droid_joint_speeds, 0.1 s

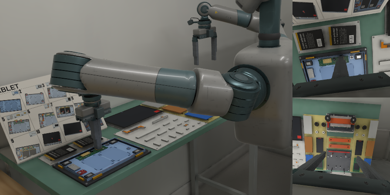R joints 120 72 -98 99 -77 108 44, 511 -511 201, 0 0 -100, -25 -97 0, 128. L joints 109 40 -118 102 -79 72 47, 609 236 17, 1 0 -100, -17 -99 0, 0. Torso joints 605. Base. Camera -238 1055 548, 57 -77 -29, -82 -57 -8

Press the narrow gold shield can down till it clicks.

[0.01, 0.02, 0.01, 0.03, 0.00, 0.01, 0.01, 0.00, 0.19, 0.01, 0.10, 0.01, 0.17, 0.20, -0.03, 1.00, 0.001, 0.000, 0.000, 0.00]
